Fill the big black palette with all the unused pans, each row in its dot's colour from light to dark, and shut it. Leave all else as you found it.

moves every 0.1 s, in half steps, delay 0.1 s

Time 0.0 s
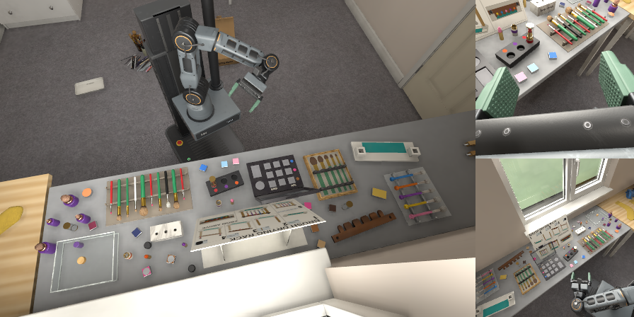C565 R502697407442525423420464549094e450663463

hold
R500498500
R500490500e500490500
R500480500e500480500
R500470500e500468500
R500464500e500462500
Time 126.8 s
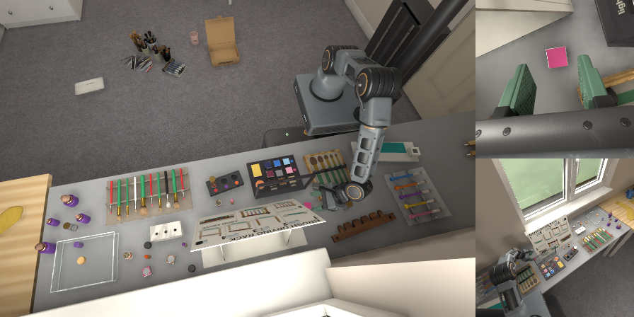C565 R576743321450586501502500600050e603640381

hold
R488520500
R478540500
R474546500
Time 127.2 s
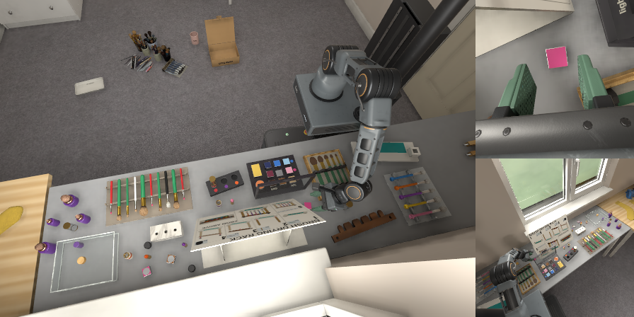C565 R576744321450586501502500600050e602641381

R478538500500500500497
R482530502
R486524500
R492516500
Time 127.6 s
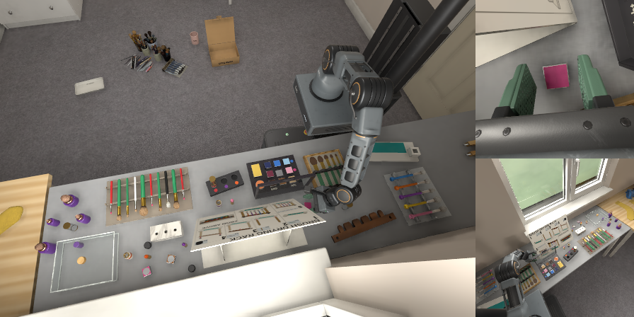C565 R571753321450586502502499600050e600647378

hold
R500500500498500500497
hold
R500498500500500500497
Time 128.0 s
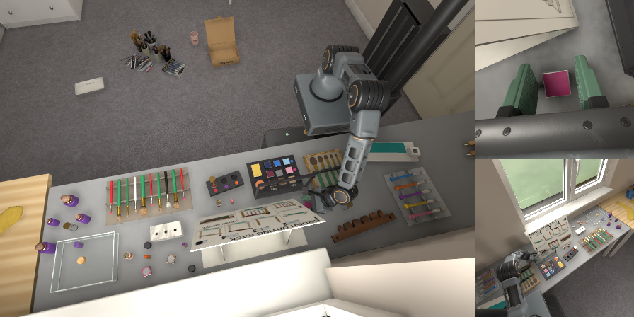C565 R570755321450586501502500600044e599648377

hold
R500500500500500500497
hold
R500500502500500500497
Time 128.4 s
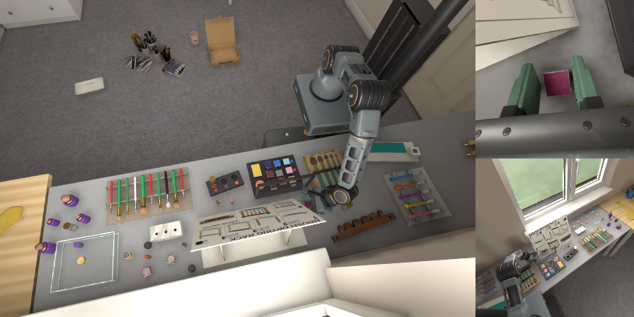C565 R570755321450587501502500600038e599648377

hold
R500500500500500500497
hold
R500500500500500500497
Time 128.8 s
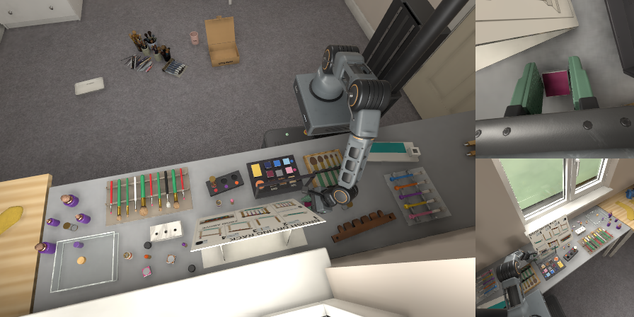C565 R570755321450587501502500600032e599648377

hold
R500492500500500500497
R504472498498498500500
R510448496496494502497
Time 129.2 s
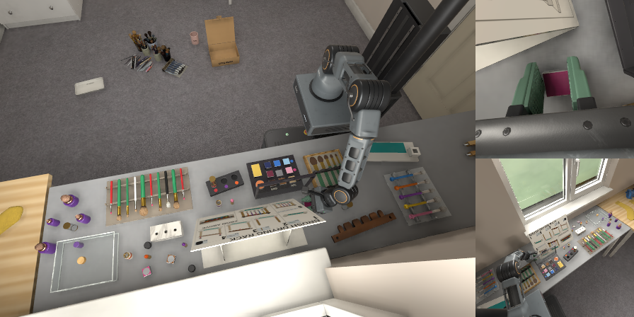C565 R570754321450586501502500600029e599648377

R522424492490490504500
R532410487486484504497
R536402483482482504500
R536398485480482504500
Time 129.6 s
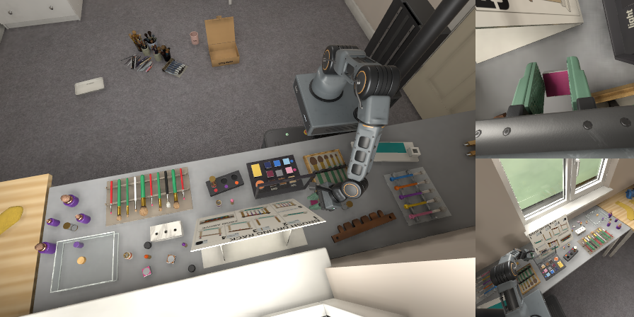C565 R574740319448585491494507600029e602637383

R532398489480482504500
R524398498480482504500
R506398514482486504500
R487408536484490504500
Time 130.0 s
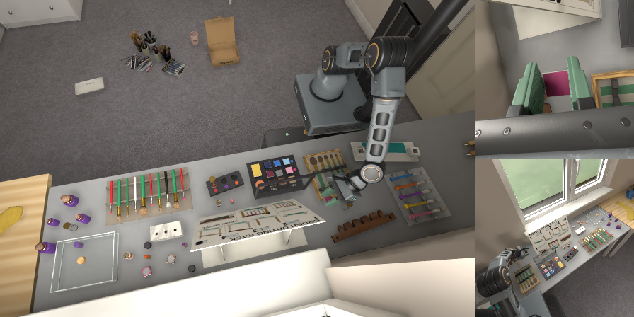C565 R580718317448581472481521596029e605623395

R461430557488494506500
R443452569494500506500
R433470577498506504500
R431486581502508502500
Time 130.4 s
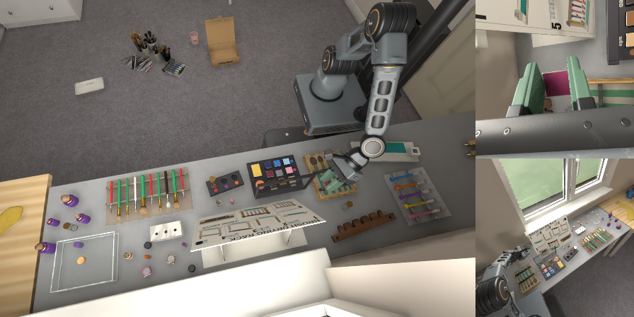C565 R574703327446576462475528593029e602611412

R434500585504508502500
R442518585508506502500
R457546579514502502500
R471572567520500500500
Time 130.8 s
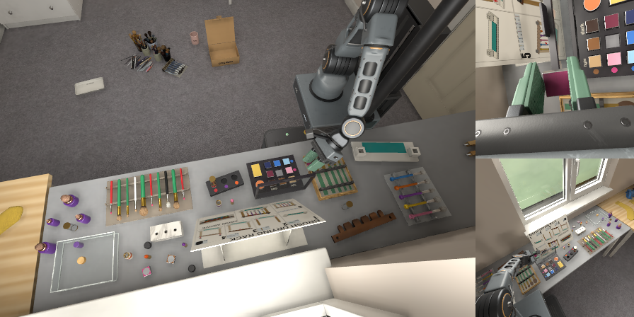C565 R560702345444576467479526594029e599606423

R479592548522498496500
R481600534524498494500
R476604522522500494500
R470600513518500494500
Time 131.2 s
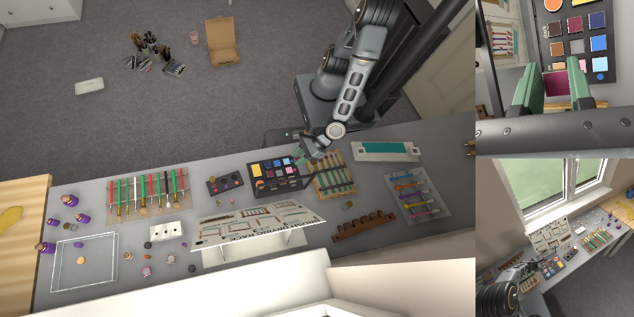C565 R555720357446582478478512597029e594610415

R468592507514500494500
R470576503510502494500
R476556500508502496500
R486536500
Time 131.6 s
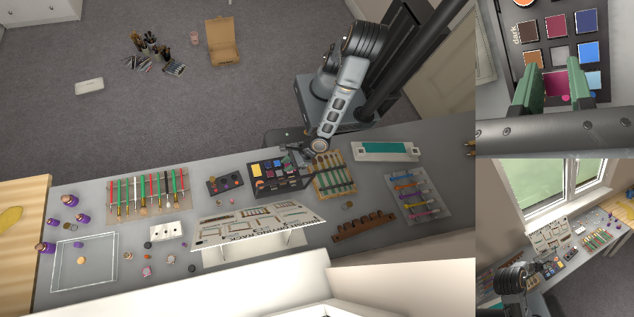C565 R549740359450586488479502598029e586620400

R494516500
hold
hold
R488512498
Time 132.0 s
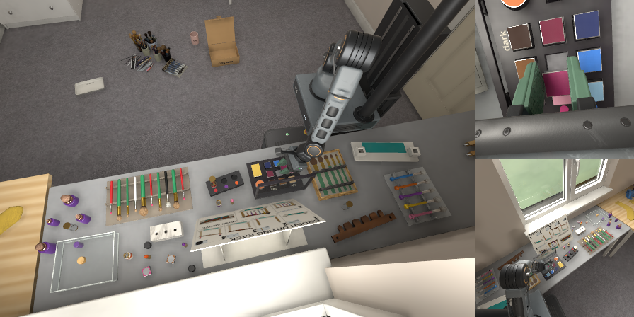C565 R547745359451586490480500598029e584624397

R478526496
R478530496500502500500
R488524496
R496518498
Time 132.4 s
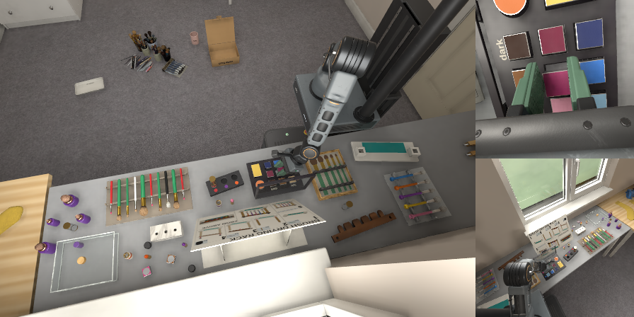C565 R544749358451587490480500598029e581628394

R498516500500500500505
R498510500
R500506500
R500502500
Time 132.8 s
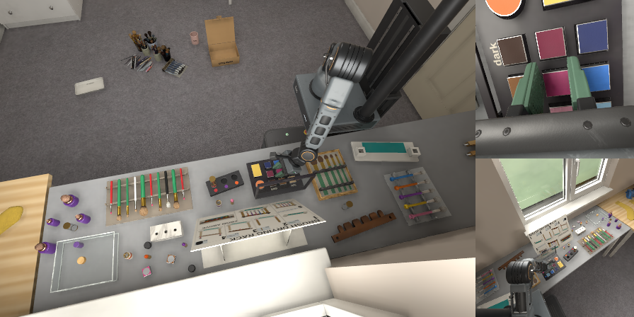C565 R543752358451586490480500598033e580630392

hold
hold
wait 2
R500482500498500498500
R500460500494500494500
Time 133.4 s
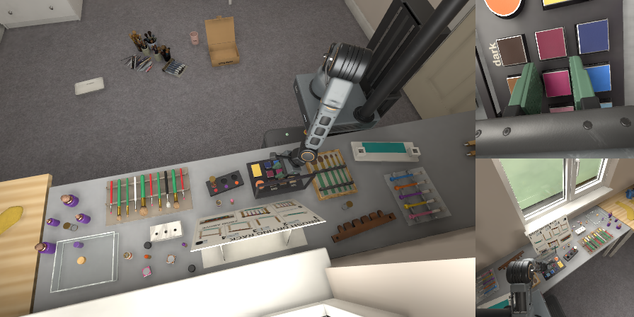C565 R543752358451587490480500598034e580631392

R500438498484502488500
R500426492474502484500
R502414490470502483500
R504408488468500483500
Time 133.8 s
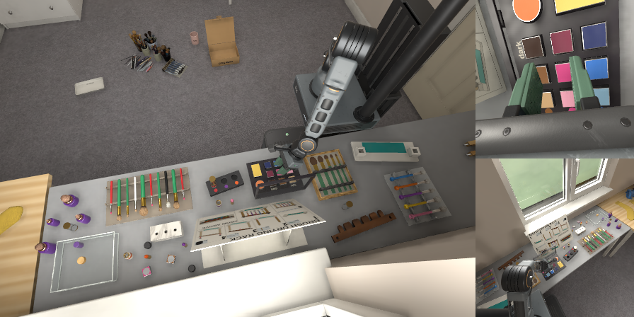C565 R543739357458588478482516597034e581621401

R504404486468498483500
R504408482468496483500
R503414472468494481500
R503426462472492481500
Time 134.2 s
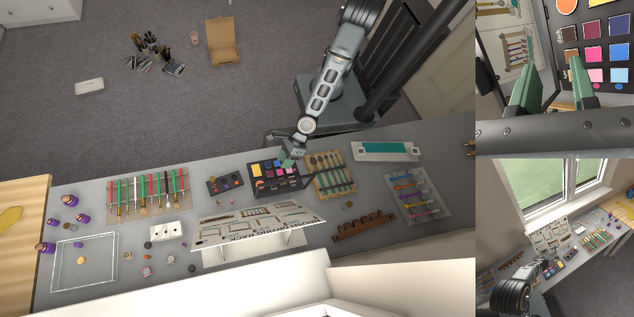C565 R544719353470585457484540590034e585610418

R503444446476488478500
R503466436482486478500
R501484440488488482500
R501496454494492488500
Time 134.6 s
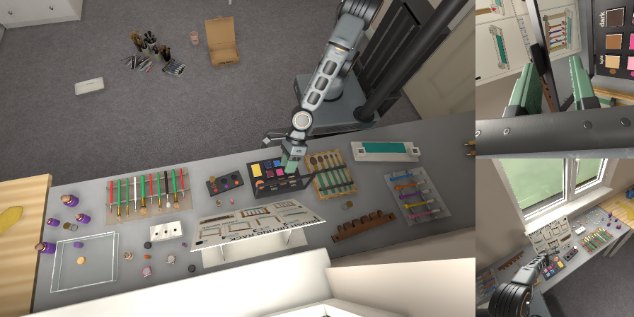C565 R544709341487580441485557581034e585608422

R502500474496494494500
hold
hold
hold
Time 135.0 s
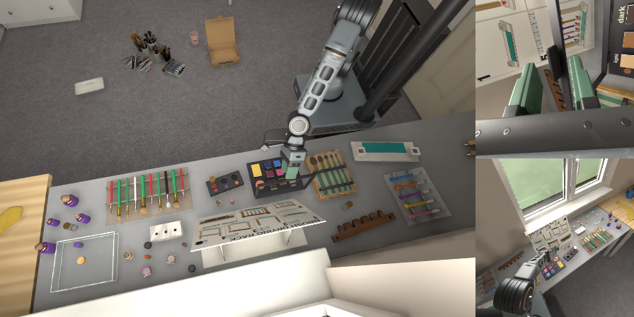C565 R545709337492579439484559579034e583610418

R498516488
R496532480500500500490
R492534496
R488524522500500498500
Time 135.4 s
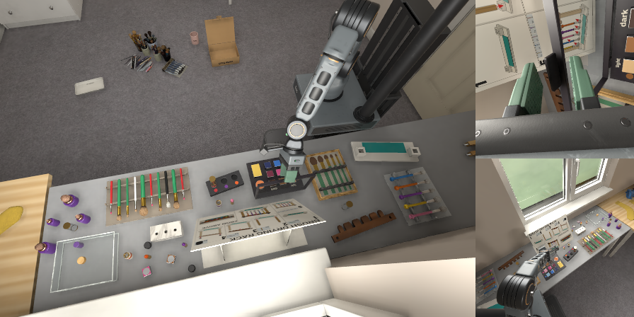C565 R544713334492579439484559579034e581612415

R487512548500498496500
R487510564500496496490
R487512568500496496500
R487516566500498496500
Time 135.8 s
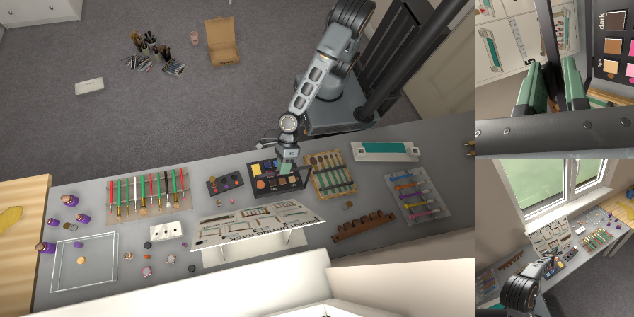C565 R541716345496579439484560578022e579612418

R487522564502498496500
R489528562502496496500
R489534560500496496500
R489540556500496494500
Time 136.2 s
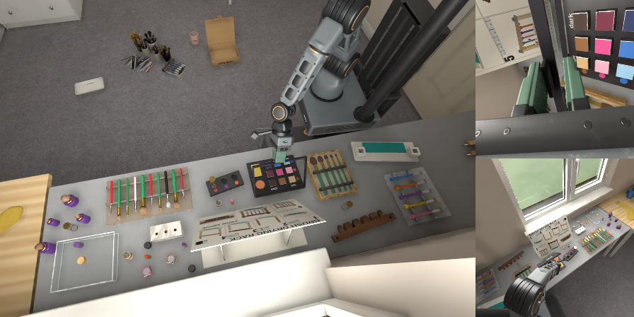C565 R539721358499579439484560578022e576611422

R491546550502496494500
R493552544502496496497
R493556540500496496500
R493560536500496494510
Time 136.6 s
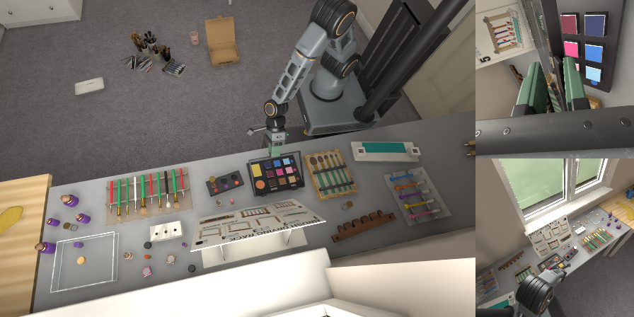C565 R538731369504579439484561578022e568615422

R495562528
R496562522500498496507
R498554516500498496500
R498544510500498496509
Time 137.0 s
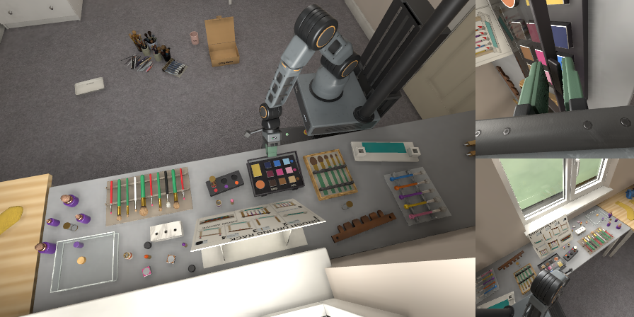C565 R537744375509579439485562577023e557623420

R500536506502498498500
R502532502502498498500
R500530500
R500526500
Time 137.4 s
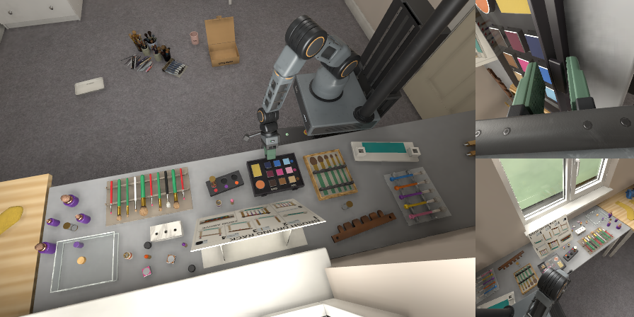C565 R537752376511579440485561578028e551629417

R500526500
R500526498500498500500
R502522498
hold
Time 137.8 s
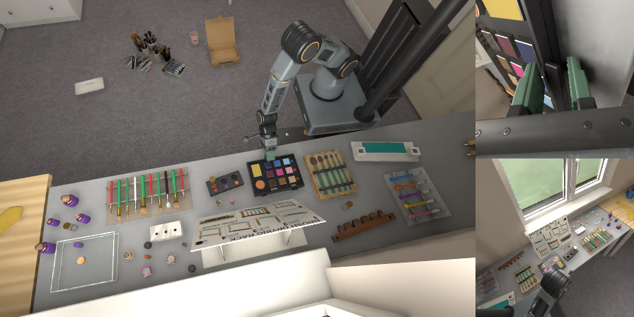C565 R537755376512578438485563576030e548633416

hold
R500504504506500500510
R498490512
R496474522
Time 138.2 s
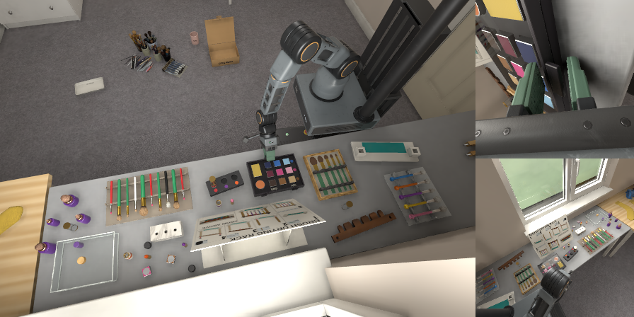C565 R537754376513578439485563576030e548633417

R495460528502502504540
R492448526498506506540
R492436522494508508540
R492426520492510512536
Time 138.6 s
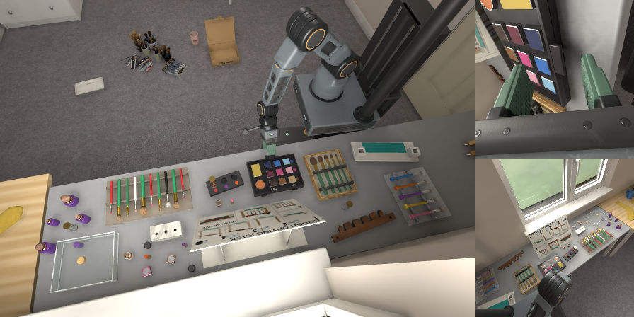C565 R535745382509578438485563577062e552626422

R494428518490510512500
R494442514492508510500
R496462508494506506500
R498482504
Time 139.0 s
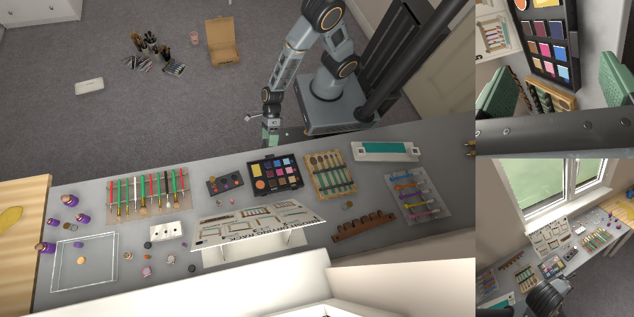C565 R534732385498575433485566574094e562615430

hold
R498498500500500502500
hold
hold
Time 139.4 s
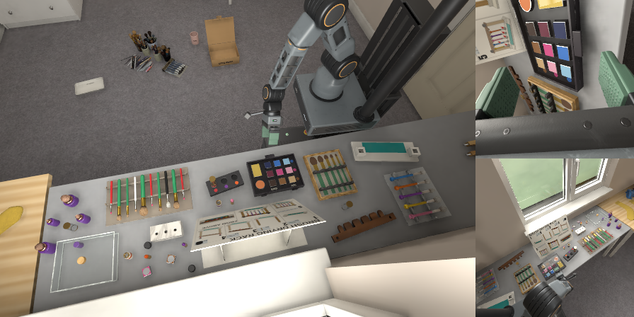C565 R534730385497574433485566574094e563614431

hold
hold
hold
hold
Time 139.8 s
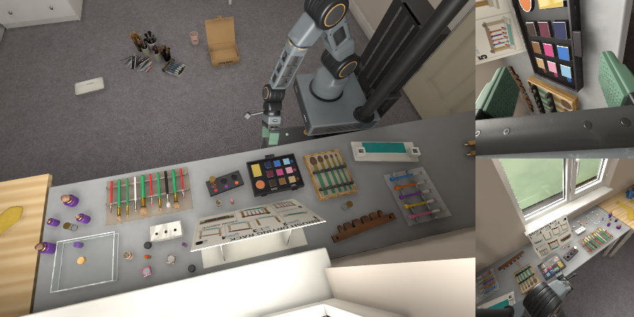C565 R534730385497574433485566574094e564614431

hold
hold
hold
hold
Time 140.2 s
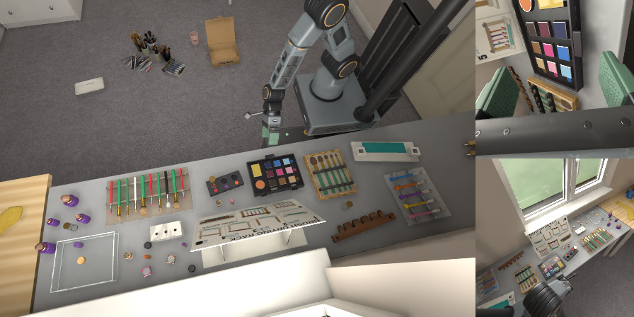C565 R534730385497574433485566574094e564614431

done
